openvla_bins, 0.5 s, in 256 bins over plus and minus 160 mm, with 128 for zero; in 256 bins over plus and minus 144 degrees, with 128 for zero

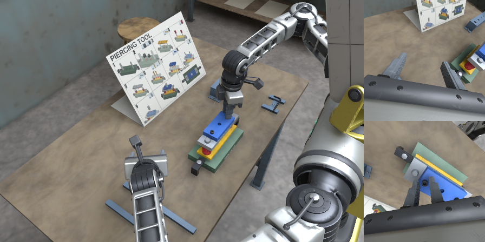R 156 -29 1038, -1 68 73, 18 72 -67, 21. L -102 101 889, -8 -21 97, 99 -7 7, 76. Base. Camera 879, 0 -68 -73

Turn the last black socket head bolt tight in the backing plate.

128 128 128 128 121 121 1 128 128 128 128 128 128 176 128 128 128
